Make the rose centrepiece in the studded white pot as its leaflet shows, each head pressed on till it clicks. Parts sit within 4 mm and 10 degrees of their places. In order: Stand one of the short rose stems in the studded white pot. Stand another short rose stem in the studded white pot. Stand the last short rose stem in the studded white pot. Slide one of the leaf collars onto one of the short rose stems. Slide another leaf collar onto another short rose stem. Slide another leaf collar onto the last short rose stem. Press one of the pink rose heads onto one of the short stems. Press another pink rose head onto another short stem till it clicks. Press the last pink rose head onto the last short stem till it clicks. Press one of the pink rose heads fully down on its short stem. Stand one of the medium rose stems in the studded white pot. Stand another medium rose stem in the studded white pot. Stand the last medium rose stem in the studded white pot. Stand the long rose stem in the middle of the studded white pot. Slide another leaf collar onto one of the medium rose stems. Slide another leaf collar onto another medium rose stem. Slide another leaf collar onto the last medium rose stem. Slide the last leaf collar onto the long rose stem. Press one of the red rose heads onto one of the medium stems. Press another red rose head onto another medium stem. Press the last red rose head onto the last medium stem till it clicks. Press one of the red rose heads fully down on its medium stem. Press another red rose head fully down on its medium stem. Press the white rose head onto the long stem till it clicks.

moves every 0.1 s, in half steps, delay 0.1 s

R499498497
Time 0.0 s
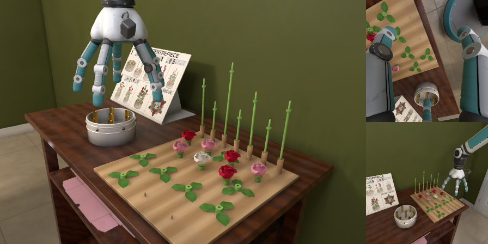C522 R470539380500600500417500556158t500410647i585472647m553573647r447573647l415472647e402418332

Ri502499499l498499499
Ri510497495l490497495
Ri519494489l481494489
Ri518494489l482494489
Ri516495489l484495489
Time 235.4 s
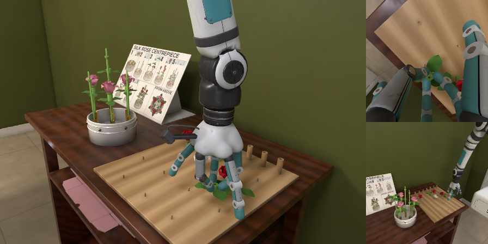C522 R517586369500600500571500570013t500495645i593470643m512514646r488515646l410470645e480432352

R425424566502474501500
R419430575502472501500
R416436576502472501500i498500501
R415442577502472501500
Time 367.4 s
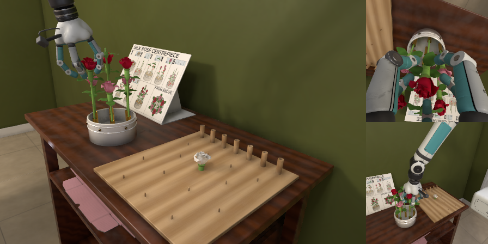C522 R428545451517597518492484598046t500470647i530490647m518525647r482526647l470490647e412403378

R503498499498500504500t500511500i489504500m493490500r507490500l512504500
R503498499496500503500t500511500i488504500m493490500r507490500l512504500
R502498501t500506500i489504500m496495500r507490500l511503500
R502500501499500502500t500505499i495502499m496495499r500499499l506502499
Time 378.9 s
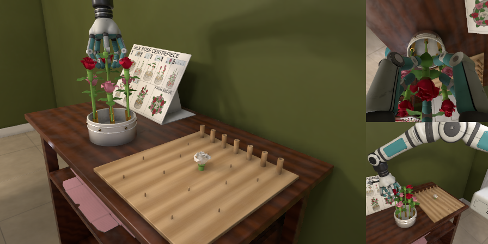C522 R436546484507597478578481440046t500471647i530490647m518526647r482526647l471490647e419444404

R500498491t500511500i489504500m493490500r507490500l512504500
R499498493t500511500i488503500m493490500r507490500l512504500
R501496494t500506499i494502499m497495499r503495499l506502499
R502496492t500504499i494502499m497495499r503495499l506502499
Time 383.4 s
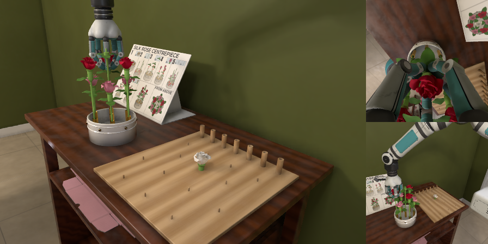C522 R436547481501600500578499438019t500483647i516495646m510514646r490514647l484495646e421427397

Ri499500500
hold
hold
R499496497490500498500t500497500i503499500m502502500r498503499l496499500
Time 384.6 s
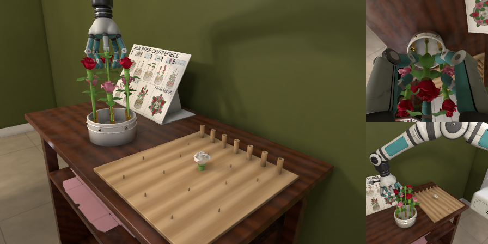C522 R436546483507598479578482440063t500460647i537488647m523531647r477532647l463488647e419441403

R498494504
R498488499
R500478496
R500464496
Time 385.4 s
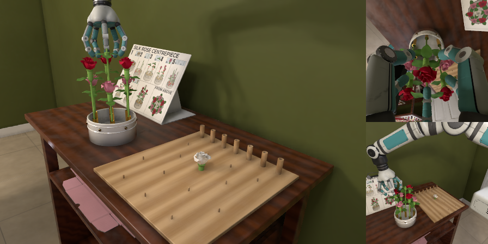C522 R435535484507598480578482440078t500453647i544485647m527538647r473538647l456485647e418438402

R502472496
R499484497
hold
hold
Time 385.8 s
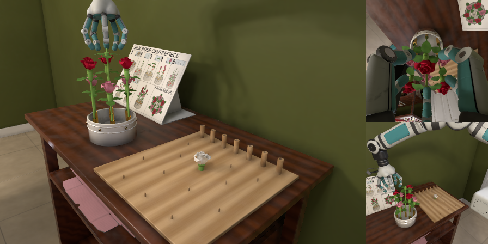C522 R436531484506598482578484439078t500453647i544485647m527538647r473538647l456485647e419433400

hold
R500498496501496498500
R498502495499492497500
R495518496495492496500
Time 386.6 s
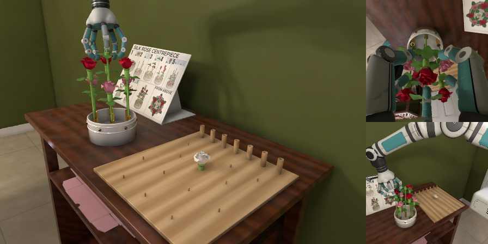C522 R435540484511597477581478445078t500453647i544485647m527538647r473538647l456485647e417440403

R500534496498500499500
R502518496
R501504498
hold
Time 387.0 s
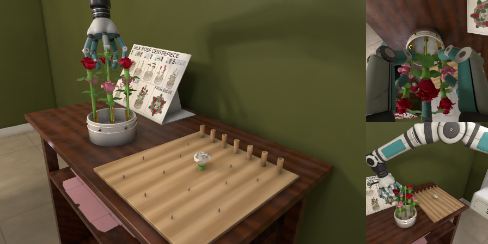C522 R435546484511596476581477446078t500453647i544485647m527538647r473538647l456485647e417445405

hold
R500498496t500502500i498501500m499498500r501498500l502501500
R501500494t500506500i495502500m497495500r503495500l506502500
R501498494t500509500i492503500m495493500r505493500l509503500
R500496496502500501500t500510500i490503500m493491500r506491500l510504500
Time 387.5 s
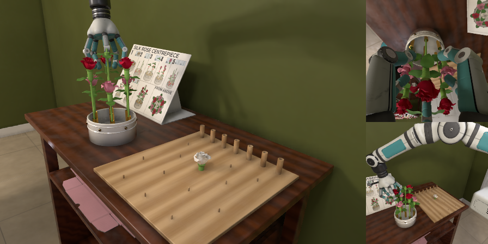C522 R435546483511596476581477446071t500457647i541487647m526535647r475535647l459487647e417445405

R501494494t500511500i489504500m493491500r507491500l511504500
R502496492t500511500i489504500m493491500r507490500l511504500
Rt500511500i488504500m493491500r507490500l511504500
R501496494498500499500t500511500i488504500m493490500r507490500l511504500
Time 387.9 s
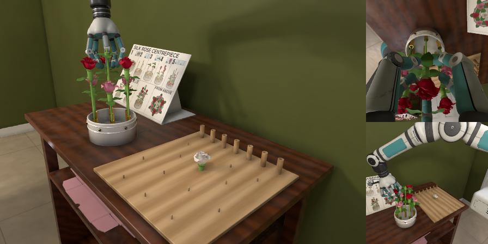C522 R436546483511597476581478445041t500472647i527491647m517523647r483523647l473492647e418444405

R502496492t500511499i488504499m493490499r507490499l512503499
R500498491t500511499i489503499m493490499r507490499l512503499
R502496492502500501500t500505500i494502499m496495499r504495499l506502499
R502496492504500500500t500504501i495501500m497496500r503495500l505502500
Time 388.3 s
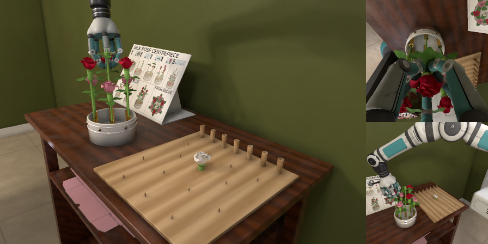C522 R436546482511596476581477446018t500484646i516495647m510514647r490514647l485495647e418443404

R502498492t500501500i498501499m499498499r502497499l502501499
R499496493504500502500t500504497i493502496m496494496r505493496l507502496
R499498493505500503500t500507495i489503493m493490493r507490492l511504493
R501498494508500502500t500508495i488503493r507490492l511504493
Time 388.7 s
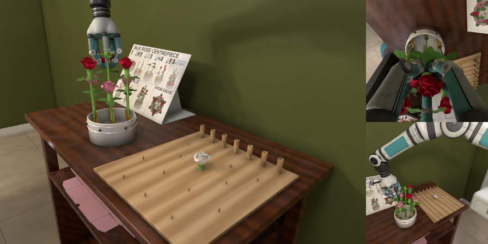C522 R436546481510597479581480445013t500485646i514496646m509512646r492512646l487496646e418439403

R501498494508500502500r506491494
R502498492510500502500
R501498494512500503500l509502495
R499500493512500503500
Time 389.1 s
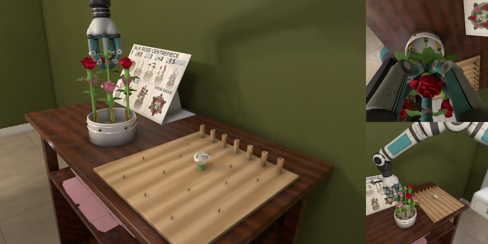C522 R436546481508599487581486443012t500486645i514496646m508511646r492511646l488496645e419433400

R499500493512500503500
R501498494510500502500
hold
hold
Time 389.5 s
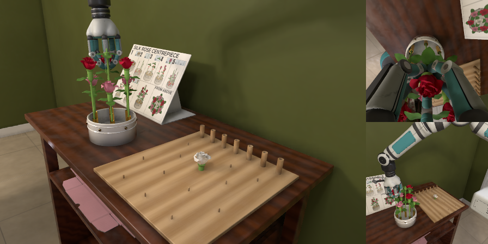C522 R436546480507600494581491443011t500486645i514496646m508511645r492511645l488496645e419429398

hold
hold
R501496498500500504500t500506497m495493496r504493496l509501496
R502494501500500509500i491502495m496494496r504494496l507501496
R502494501502500510500t500505497m496495497r503495497l507501497
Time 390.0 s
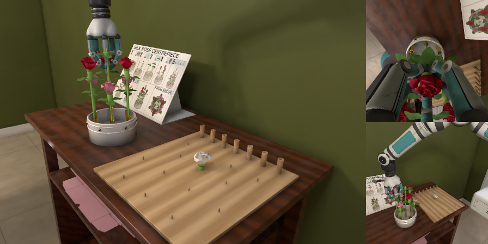C522 R436546480505600493581492443012t500486646i514496646m508511645r492511645l488496645e419430398

R503496499501500507500i492502496m497496497r503496497
R501498498500500504500r503496498l506501497
R501498498i493502496m497496498
Rr502497498
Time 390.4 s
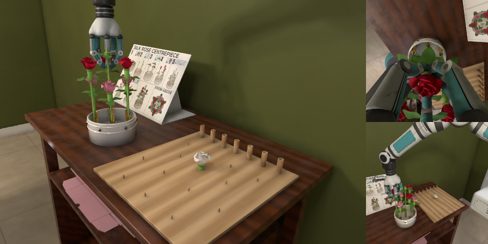C522 R436546481500600494582497443012t500485646i514495646m508511645r492511645l487495646e421430398

Rm498497498
Rt500504498i494501497r502498499l505500498
R499500497t500503498i495500497m499499499r501499499l503500498
R501502498t500502499i496500498r500499500l502500499
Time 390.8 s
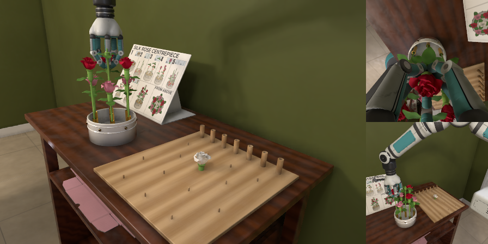C522 R436546481500600494582497443012t500485646i514495646m508511645r492511646l487495646e421430398

Rt500501499i497500498m500500501r499500500l502500499
Ri497500499m501500501l501500500
R500500496t500501500i498500499r500501500
Rl501500500
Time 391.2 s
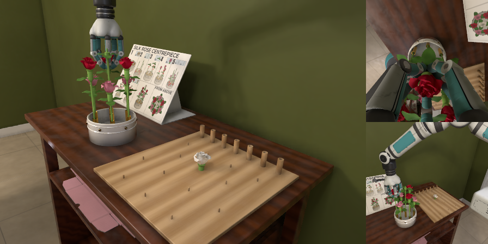C522 R437546481500600494582497443014t500485645i514495646m509512646r491512646l487495646e421431399

hold
Ri499500500r501499500
R499498497
Rm499500500
R498498499t500500499i499500500l501500500
hold
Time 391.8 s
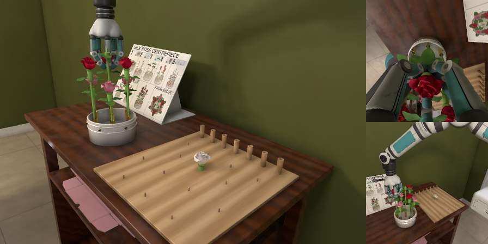C522 R437546481500600494582497443014t500485646i514495646m509512647r491512646l486495646e421431399

hold
Rt500500501m500500499l501501499
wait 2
Rt500499500i501500500r500501500l500500499
Rt500498500i502499500m501502500r498502500l498500500
Rt500497500i503499500m502503500r498503500l496499500
Ri503499500r498503500
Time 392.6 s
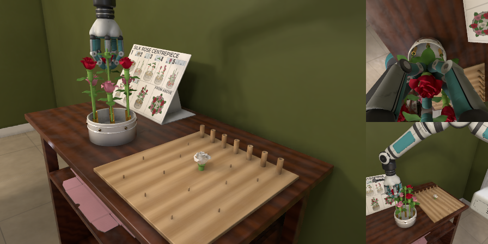C522 R436547481500600494582497443017t500483646i515495646m509513646r491513646l485495646e421431399

hold
hold
hold
R499496497500502500500t500498500i502500500m501501500r499501500l498500500
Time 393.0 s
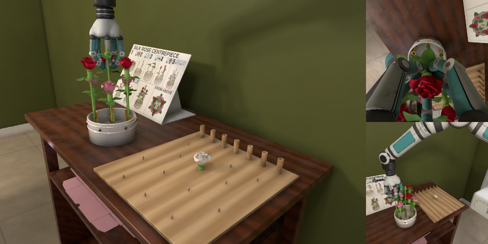C522 R436547481500600494582497443021t500481646i518494646m511515646r489515646l482494646e421431399

R499496497498504499500t500495500i505499500m503504500r497504500l495499500
R499496497496504498500t500494500i506498500m504505500r496505500l494498500
R499496497494504499500
R500496500492502498500m502502501
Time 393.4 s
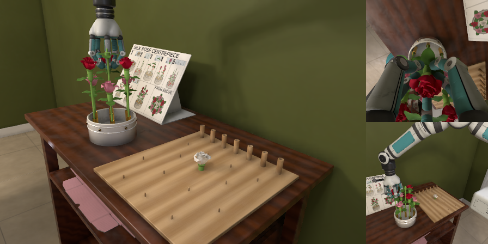C522 R436546481500600492581495441029t500477646i521493646m513518646r487518646l479493646e421432399

R500496500493502497500
R498498499493502497500
R499496497494500499500
hold
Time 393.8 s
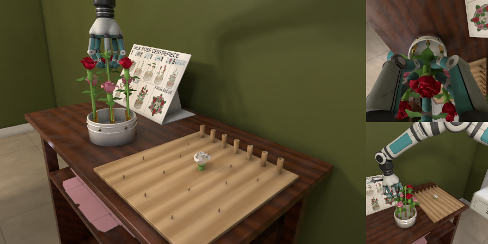C522 R436546482502599486579490440034t500475646i524492646m515520647r485520646l476492646e421436401

hold
hold
R498496499496500498500t500496500i504499500m502503500r498503500l496499500
R498496499491500496500t500492500i507498500m504506500r496506500l493498500
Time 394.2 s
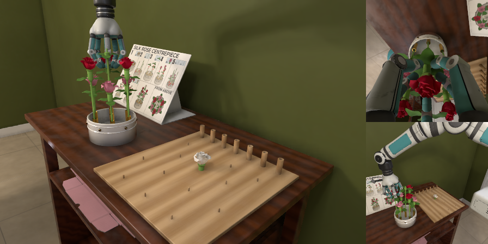C522 R436546482501599485580490440034t500475646i524492646m515520647r485520646l476492646e421437401

R497496501490500498500t500490500i510497500m506509500r494508500l490497500
R498496504492500498500t500489500i511496500m507510500r493509500l489496500
R498496504t500489500i511496500m507510500r493510500l489496500
R498498504498500499500t500489500i511496500m507509500r493510500l489496500
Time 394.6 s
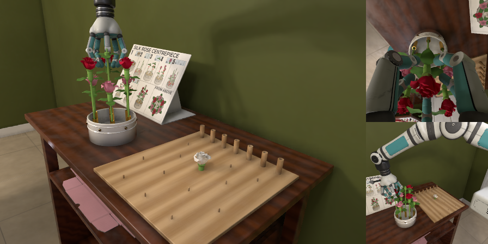C522 R436545483504597478579484441058t500463646i535489646m522530647r479529646l465489646e420443404

R498496504498500499500t500492500i508497500m505507500l492497500
R499496502498500499500
R500486500
R501476498i501500500
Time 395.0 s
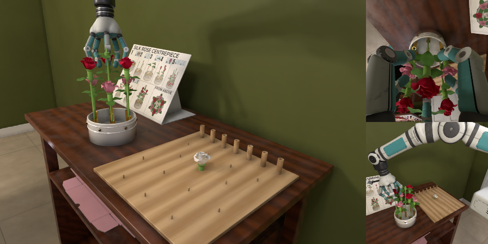C522 R436545484504597477579483441077t500453646i544485646m527537647r473537646l456485646e420445405

R500464496502500501500
R499454497504500502500
R499450497506500501500
R499454497506500501500
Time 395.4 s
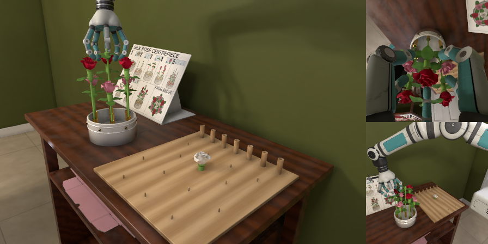C522 R436538484504597478579484441078t500453646i544485646m528538647r473538646l456485646e420441403

R500462496505500503500
R500472496504500502500
R499484497
R497494496502500501500
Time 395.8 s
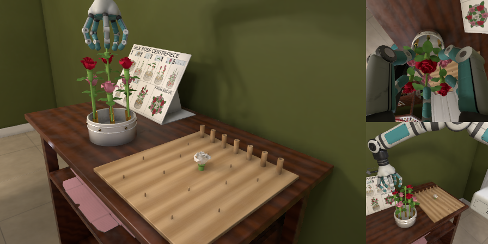C522 R436530484503598482579487441078t500453646i544485646m528538647r473538646l456485646e419433400

hold
hold
R506476492500494500500t500501500i499501500m499498500r501499500l501501500
R513458486501484503500i499500500m499499500
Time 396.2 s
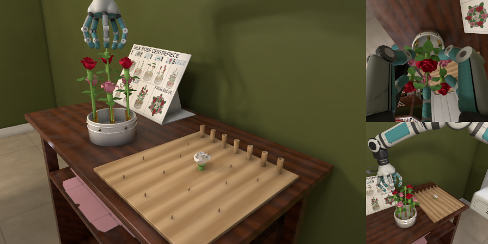C522 R435530484502598483579488441078t500453646i544485646m528538647r473538646l456485646e419433400

R527456471501468507500t500509498i488504497m492489497r508490497l512504497
R540468457500452509500t500501500i499500500m499499500r500499500l501500500
R552480451502442510500t500502500i498501500m498498500r501498500l502501500
R553490448502436510500t500499501i503499501m502503501r498503501l497499501
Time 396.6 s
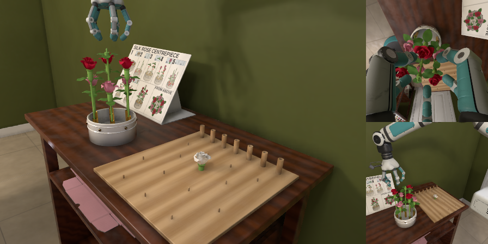C522 R441522479502599484592492461065t500458645i538488645m523532645r477532645l462488645e422424395

R553498448502434510500i501500501r499501501l499500501
R553504448502434510500
R553508448502436510500
R553510448500436509500
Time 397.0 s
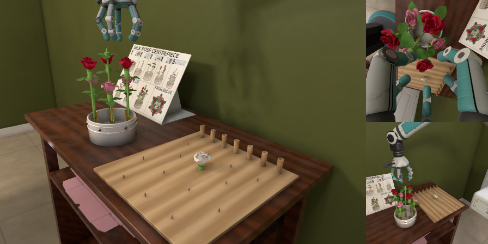C522 R453522468502599487599500510070t500457646i541487647m525534646r475535646l459487646e427416387

R551512447501436507500
R551514449503436508500
R551514449503436508500
R552516449501436507500
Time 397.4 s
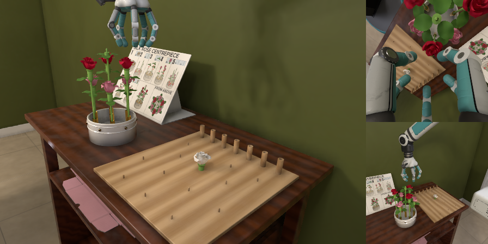C522 R466526456501599489579506561070t500457646i541487647m525535646r474535647l459487647e433411380

R552516449502436505500
R551516449502438505500
R550514450502438505500
R550514450502438505500
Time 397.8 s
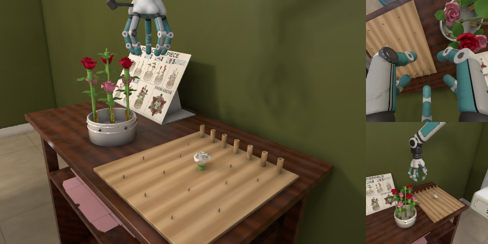C522 R478530445500600491541508591070t500457646i541487647m525535646r474535647l459487647e438409376

R550516450502438505500
R550516450503438504500
R550518450503438504500
R550522450503438504500
